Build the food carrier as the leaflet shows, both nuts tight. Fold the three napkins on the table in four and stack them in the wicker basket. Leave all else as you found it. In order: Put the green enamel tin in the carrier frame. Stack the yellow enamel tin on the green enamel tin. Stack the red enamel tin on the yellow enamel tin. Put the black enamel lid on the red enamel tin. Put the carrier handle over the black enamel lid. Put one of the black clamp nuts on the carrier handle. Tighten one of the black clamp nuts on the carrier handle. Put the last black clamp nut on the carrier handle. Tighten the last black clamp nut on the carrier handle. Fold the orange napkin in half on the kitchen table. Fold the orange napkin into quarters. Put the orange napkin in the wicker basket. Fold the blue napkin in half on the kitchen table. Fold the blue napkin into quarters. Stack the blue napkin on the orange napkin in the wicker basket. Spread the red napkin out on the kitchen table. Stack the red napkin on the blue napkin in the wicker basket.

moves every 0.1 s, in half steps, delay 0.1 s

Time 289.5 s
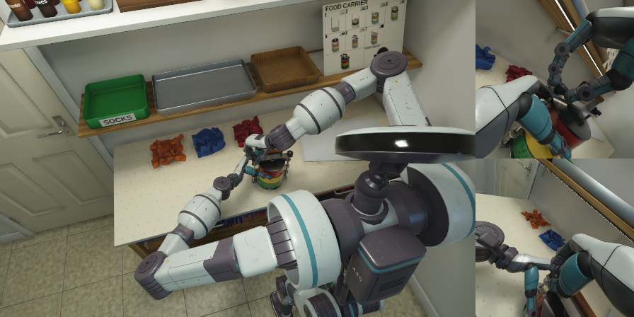C555 R512756432499600500435500576018t521539653i534575654m509581654e631663456 L525778436595526515515500401115t521510653i530374655m506376656e429741302

R503500501501540497500
R502500499502540499500
R502500499502538499500e459506498
R502500499501538497500
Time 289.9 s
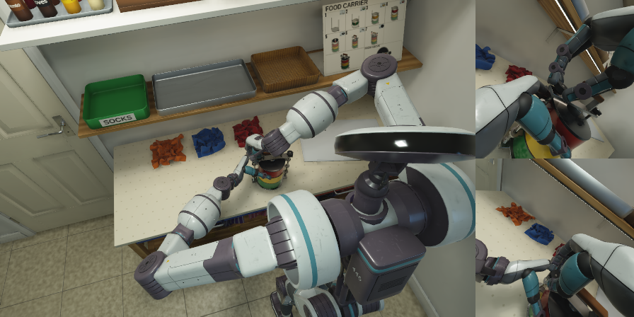C555 R512756432499600500459500591018t522540653i534575654m509581654e624666456 L525778436596526515515500401115t521510653i530374655m506376656e429741302

R502500499501538497500
R502500499499538498500e461512497
R504500501499540498500
R504500501501540497500
